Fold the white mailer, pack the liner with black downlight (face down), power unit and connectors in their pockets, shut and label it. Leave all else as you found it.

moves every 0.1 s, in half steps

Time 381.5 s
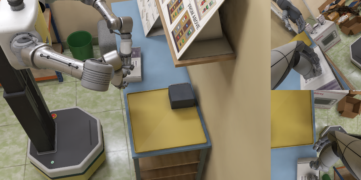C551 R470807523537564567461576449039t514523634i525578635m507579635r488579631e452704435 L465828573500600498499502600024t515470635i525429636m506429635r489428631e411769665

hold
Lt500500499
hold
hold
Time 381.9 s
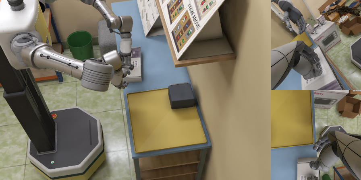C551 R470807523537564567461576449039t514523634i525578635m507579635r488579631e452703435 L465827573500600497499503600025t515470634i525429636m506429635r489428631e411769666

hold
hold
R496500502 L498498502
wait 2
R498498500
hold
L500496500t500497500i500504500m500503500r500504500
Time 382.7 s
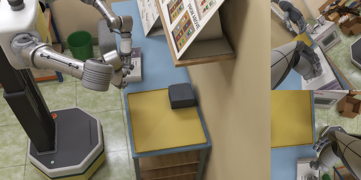C551 R470807524537564567461576449039t514523634i525578635m507579635r488579631e452704436 L465827573500600497499503600025t515470634i525429636m506429635r489428631e411769666

L502490500t501496500i500506500m500505500r500505500
L504490500i500506500r500505500
L506500499t501497500i500506499m500505500r500506500
L504510500t500497500i500506499m500505500r500505500
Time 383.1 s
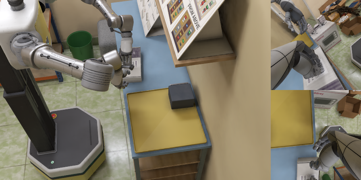C551 R470807524537564567461576449039t514523634i525578635m507579635r488579631e452704436 L466826573500600497499503600014t516466634i525436636m506434635r489435632e411768666

L502514500t500497500i500505500m500505500r500506500
L498516500t501497500i500504500m500505500r500506500
L498514500t501497500i500504500m500505500r500506500
L498510500t501496500i500505500m500505500
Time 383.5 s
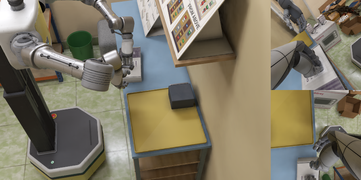C551 R470807524537564567461576449039t514523634i525578635m507579635r488579631e452704436 L467828573500600497499503600005t516463634i525442635m506441635r489442632e411770665

L498510500m500504500
R500500500500498500500 Lt501496500
Lt501495500
L496504498
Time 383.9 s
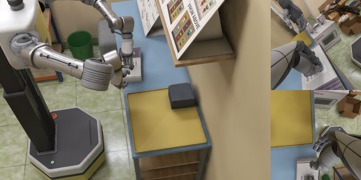C551 R470807524536564567462576448039t514523634i525578635m507579635r488579631e452703436 L467828574500600498499502600000t517461634i525446635m506445635r489444632e411769665

L496492498t501494500
L508484497
L530478499t501491497i499504498m500503499
L544486500t502481492i497511495m500506497
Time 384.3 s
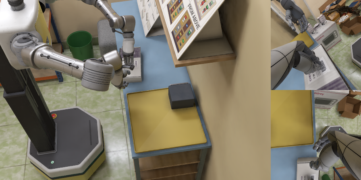C551 R470807524536564568461576448039t514523634i525578635m507579635r488579631e452703436 L469826573500600497499503600000t517456635i525445635m506445635r489444632e413768664

L550498501t504470485i496517492m499509495
L538508500t504469484i495518491
L518512500t503471485
L502514502t503471485m500506497
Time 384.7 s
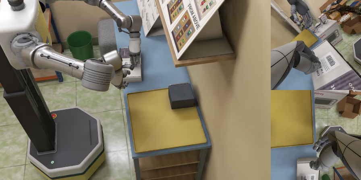C551 R470807524536564568461576448039t514523634i525578635m507579635r488579631e452703436 L477827574500600497499503600000t518451633i525444636m505450633r489444632e417768660

L496514500t503473486
L496510500t503474486
Lt503473486
Lt503473486
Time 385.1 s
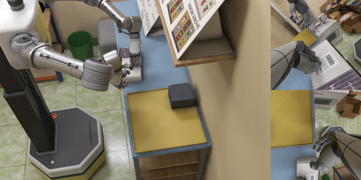C551 R470807524536564568462576448039t514523634i525578635m507579635r488579631e452703436 L477829574500600497499503600000t518451633i526445635m506451632r489444632e417768660

Lt503473486
L498502502t503473486
L496492502t503473486
L494472501t502477488i495516492m500502498
L492448499t500491495i497507496m500495500r500496500e509472511
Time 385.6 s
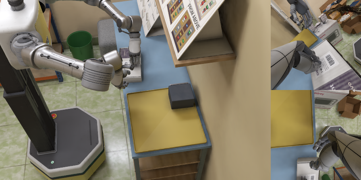C551 R470807524536564568461576448039t514523634i525578635m507579635r488579631e452703436 L477827574500600497499503600000t519450632i527444636m506451632r489444632e417767661

L492450501t498507501i498496499m500492501r500492500
L494474501t498513502i499492500m501487503r500492500
Lm501490502r500494500
Li500495501m501492502
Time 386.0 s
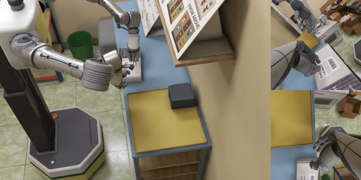C551 R470807524536564568462576448039t514523634i525578635m507579635r488579631e452703436 L476820574500600497499503600003t517459633i525438635m506440634r489436632e418764662

Lm500497501
L491500489t499503501i499498500m500496501r500498500
L483500467t500503500
L475502444t500503500i500498500m500497500r500498500
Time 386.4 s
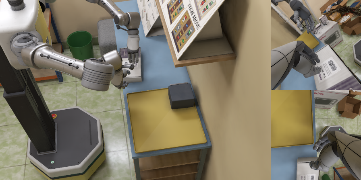C551 R470807524536564568461576448039t514523634i525578635m507579635r488579631e452703436 L475821571500600497499503600014t516465635i525434636m507434636r489433631e418765661

L469504429t499504500i500496500m500497500r500497500
L470516434t500502500i500498500m500498500r500498500
L478532456t500503500i500497500m500498500r500497500
L488534479
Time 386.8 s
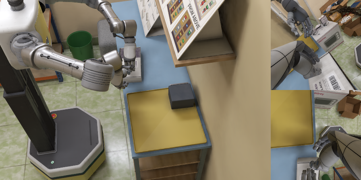C551 R470807523536564568461576448039t514523634i525578635m507579635r488579631e452703436 L470824558500600498499502600020t516468634i525431636m507431636r489431632e420770654

L495524494t500501500m500499500
L498514500
L496512502
L498508502
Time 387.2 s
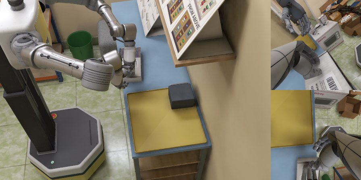C551 R470807524536564568461576448039t514523634i525578635m507579635r488579631e452703436 L470828557500600497499503600023t515469634i525430636m507430636r489429632e420772653

L502506502500498500500
L508504501500496500500
L516504501500494500500
L520504502498492500500
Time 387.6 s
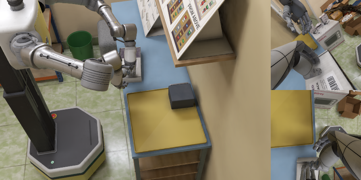C551 R470807524536564568462576448039t514523634i525578635m507579635r488579631e452703436 L471829557500600498497502600021t516468634i525430636m507430636r489429632e420772652

L520504502498490500500t500502501
L518504502500490498500
L518504502500492498500t499504501
L516504503500494500500
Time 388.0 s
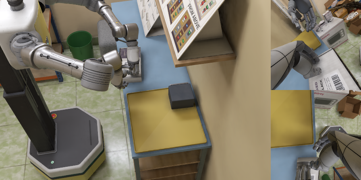C551 R470807524536564568462576448039t514523634i525578635m507579635r488579631e452703436 L476829557500600498489502599020t516466634i525430636m507430636r489429632e421773651

L512504503498494500500t499505501
L508498503t499505501
L502488504t499505501
L498466504
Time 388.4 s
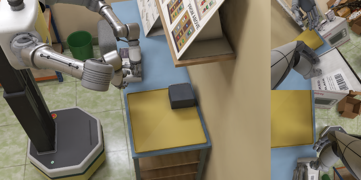C551 R470807523536564568461576448039t514523634i525578635m507579635r488579631e452703436 L478828558500600497487503599024t515471635i525430636m507430636r489429632e421772651

L497434506500498498500t500499500
L491424529500494498500t500500499i500497500m500497500r500497500
L482440570498484500500t500502500i500496500m500495500r500496500
L473462603498478500500t500501500i500498500m500498500r500498500
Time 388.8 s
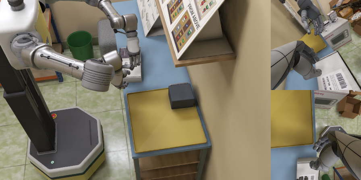C551 R470807523536564568461576448039t514523634i525578635m507579635r488579631e452703436 L477816562501600497484503599026t515471634i525428636m507428636r489427632e418767660

L473474619498476500500t499504500i500496500m500496500r500496500
L473478621496474500500t500502500i500498500m500498500r500498500
L473482619496474500500t499505500i500495500m500495500r500495500
L473482617498474500500t500501500i500499500m500499500r500499500
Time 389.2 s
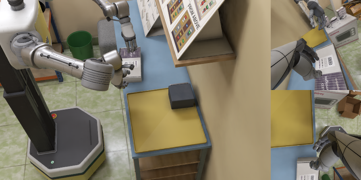C551 R470807524536564568462576448039t514523634i525578635m507579635r488579631e452703436 L471810586503600495466506594034t514474635i525424636m507424636r489424632e400762678

L473482619498474500500t500503500i500497500m500497500r500497500
L473482617498474500500t500501500i500499500m500499500r500499500
L472482611498476500500t499504500i500496500m500496500r500496500
L475484599498478500500t500501500i500499500m500499500r500499500
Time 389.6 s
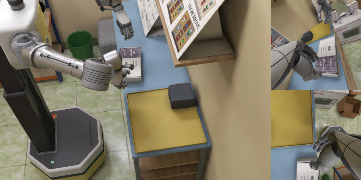C551 R470807524536564568462576448039t514523634i525578635m507579635r488579631e452703436 L464806613505600493447508585040t514478635i525421636m507421636r489420632e380752691

L479486582500482500500t499504500i500496500m500496500r500496500
L487490557500488500500t499506500i500494500m500494500r500494500
L494496525500494500500t499510500i500491500m500490500r500491500
Lt498511500i500489500m500489500r500489500
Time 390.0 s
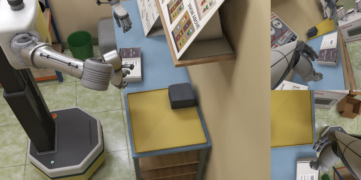C551 R470807524536564568462576448039t514523634i525578635m507579635r488579631e452703436 L461804625506600493439509579054t513484635i525414636m507414636r489413632e371745696

hold
Lt499504499
hold
hold
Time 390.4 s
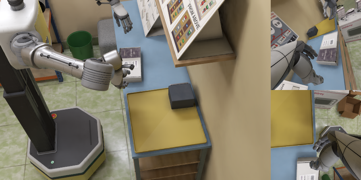C551 R470807524536564568462576448039t514523634i525578635m507579635r488579631e452703436 L461805625505600493439509579069t512492634i525406636m507406636r489405632e371745696

L496496498
hold
hold
hold
L486508475498490496500t501496501i500502500m500504500r500503500
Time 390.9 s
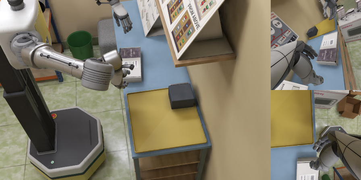C551 R470807524536564568462576448039t514523634i525578635m507579635r488579631e452703436 L461804625505600493439509579070t512492634i525406636m507406636r489405632e371745696

L473518450493478491500t501495501i500505500m500505500r500505500
L461524429491470485500t501495500i500508500m500505500
L457526422488466483500t501495500i500504500m500506500r500505500
L454528416488464481500t501494500i500504500m500505500r500505500
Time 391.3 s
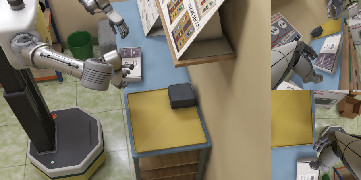C551 R470807524536564568462576448039t514523634i525578635m507579635r488579631e452703436 L455809612516598490427519565057t513486634i525413636m507412636r489411632e362763691

L454528416488464481500t501492500i500506500m500506500r500506500
L454530416488464481500t502490500i500509500m500506500r500508500
L456530416488462481500t502490500i500511500m500507500r500509500
L460532413488462481500t502490500i500511500m500508500r500510500
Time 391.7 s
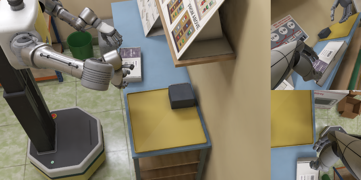C551 R470807524536564568461576448039t514523634i525578635m507579635r488579631e452703436 L448815595532594487416534542038t514475634i525422636m507420636r489420632e345797666

L464536413490462479500t501492500i500506500m500509500r500511500
L474542412492460477500t501491500i500506500m500510500r500511500
L484548413494458474500t501496500i500507500m500506500r500506500e382548266
L495544424496466474500t501497500i500507500m500506500r500506499e410516301
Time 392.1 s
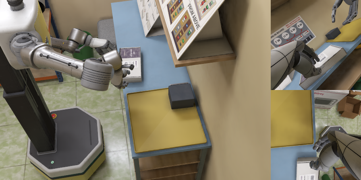C551 R470807524536564568462576448039t514523634i525578635m507579635r488579631e452703436 L444823578549587493414550514018t516465634i525431636m507431636r489433632e322814622

L500538440498474478500t501496500i500507500m500506500r500506500e442498351
L506534453498478480500i500507499m500506499r500506500e461490377
L508536457496478482500t501495500i500507499m500506499r500505500e476486390
L516544458497484486500t501495500i500506500m500506500r500506500e507498441
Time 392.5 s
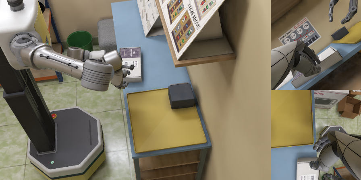C551 R470807523536564568461576448039t514523634i525578635m507579635r488579631e452703436 L446830567561579503421562499005t517461634i525441635m507438635r489440632e313813594

L525548466497490490500t501495500i500505500r500505500e543516504
L527532484499494492500t501495500m500505500e549522532
L522510498t500499499m500501499e539514527
L518500502t501491497i498506498m499503499e532510517
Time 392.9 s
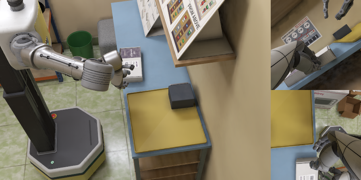C551 R470807524536564568461576448039t514523634i525578635m507579635r488579631e452703436 L451836563565575506425566494000t517457635i525444636m507444635r489445632e321816596

L520498500t502480492i497512495m499506497e532510515
L518498500t504469486i496518492m499509496e532510515
L518498500t504469485i496519491m500508496e530508515
L516498501t503471485e528506516
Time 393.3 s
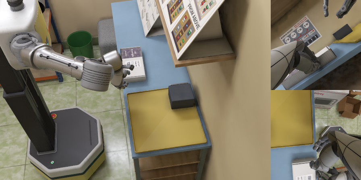C551 R470807523536564568461576448039t514523634i525578635m507579635r488579631e452703436 L456836563565575506425566494000t518451633i524443636m506448633r489445632e327817599

L512500501t503472485i497521490e524504516
Lt503474486i497520490e515504511
L500498502t503474486
Lt503473486i496520490
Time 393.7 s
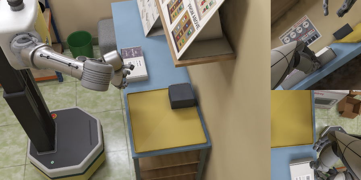C551 R470807523536564568461576448039t514523634i525578635m507579635r488579631e452704436 L458836563565575506425566494000t518451633i525443636m507448633r489445632e330818602

Lt503473485
Lt503473486
Lt503473486
L498500502t503473486
L498500504t503473486
Lt503473486
Lt503473486
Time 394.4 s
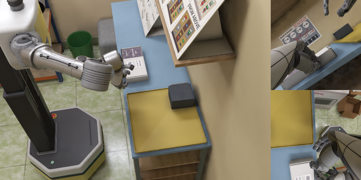C551 R470807523536564568461576448039t514523634i525578635m507579635r488579631e452703436 L458836563565575506425566494000t518451633i525444636m507448633r489445632e330818602

Lt503473486
Lt503473486
L488492503498500502500t503473486e499500512
L467478507498500504500t503473486e493498535
L461464514501500506500t503473486e496496547
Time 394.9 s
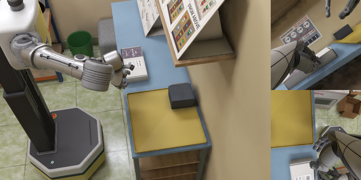C551 R470807523536564568461576448039t514523634i525578635m507579635r488579631e452703436 L454834564564577505423564494000t518450633i525444636m507448633r489445632e329818605

L474456520499500512500t503473486e510500541
L488452525499500516500t503473486e528502538
L494452525500500518500t503473486e533504531
L497450536502506518500t502476487i496518491m499505497r500499500e535502535
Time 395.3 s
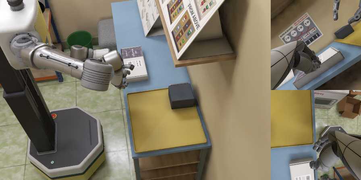C551 R470807523536564568461576448039t514523634i525578635m507579635r488579631e452703436 L451825568556582505418557494000t519450633i525444636m507448633r489445632e332818614

L501448556502514520500t500490495i498508496m500498500r500496500e544498558
L506452566502520520500t499502500i501502498m500495501e552490586
L510464565503524516500t498510502i503496500m500491502r500493500e553480600
L512474561503524512500t499508502i501498500m500494502r500497500e548470606
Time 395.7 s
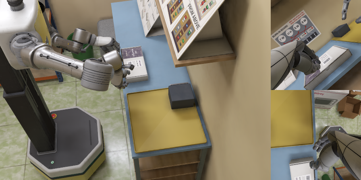C551 R470807524536564568461576448039t514523634i525578635m507579635r488579631e452703436 L452816582544590498411544508000t517456634i525440635m507441635r489439631e341816630

L513478559503524510500t498509501i500495500m500493501r500496500e544460610
L513478559503524508500t499503500i500498500m500497500r500499500e542450613
L511478559503524508500t499505500i500495500m500495500r500496500
L511476559503524510500t500502500i500498500m500498500r500498500
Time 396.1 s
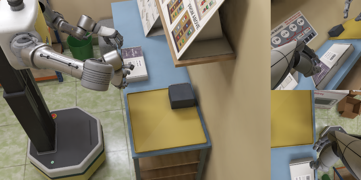C551 R470807524536564568461576448039t514523634i525578635m507579635r488579631e452704436 L454812594538592493411538525011t516463634i525436635m507436635r489435631e348806654

L513476559503524510500t499504500i500496500m500495500r500495500
L513478559503524510500t500502500i500498500m500498500r500498500
L513480557501524510500t499505500i500495500m500495500r500495500
L513478557501524510500t500502500i500498500m500498500r500498500
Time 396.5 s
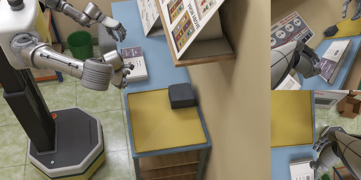C551 R470807524536564568462576448039t514523634i525578635m507579635r488579631e452703436 L457808606529595488414531541019t516467634i525432635m507431635r489431632e354788676

L513478555503524508500t499505500i500495500m500495500r500495500
L511482549503522508500t500502500i500498500m500498500r500498500
L510484541501518508500t499505500i500495500m500495500r500496500
L507488528500512504500t499507500i500493500m500494500r500494500
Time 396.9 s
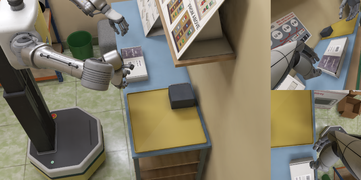C551 R470807524536564567462576448039t514523634i525578635m507579635r488579631e452703436 L458805614522596486419526553026t515470634i525428635m507428635r489428632e358766690

L501494514500504502500t498510500i500491500m500491500r500491500
Lt498510500i500490500m500490500r500489500
Lt498511500i500489500m500489500r500489500
L498498498t498511500i500489500m500489500r500489500
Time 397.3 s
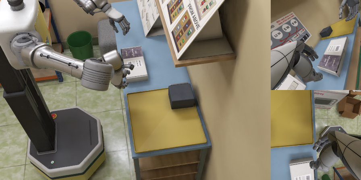C551 R470807524536564568462576448039t514523634i525578635m507579635r488579631e452703436 L459805616521597486420526554054t513484634i525414635m507414635r489413632e358762692

Lt499509500i500491500m500491500r500491500
hold
L498498496
Li500499500
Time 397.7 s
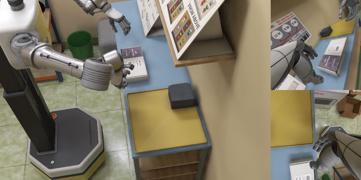C551 R470807524536564567461576448039t514523634i525578635m507579635r488579631e452703436 L459804616521597486420526554068t512491634i525407635m507407635r489406632e359763691

hold
hold
hold
hold
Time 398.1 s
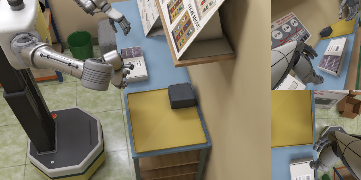C551 R470807524536564568462576448039t514523634i525578635m507579635r488579631e452703436 L459804616521597486420526554068t512491634i525407635m507407635r489406632e359763691

hold
hold
hold
hold
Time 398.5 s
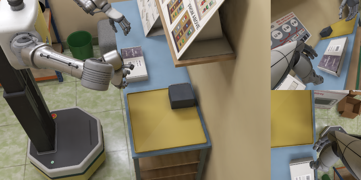C551 R470807524536564568461576448039t514523634i525578635m507579635r488579631e452703436 L459804616521597486420526554068t512491634i525407635m507407635r489406632e359763691

done
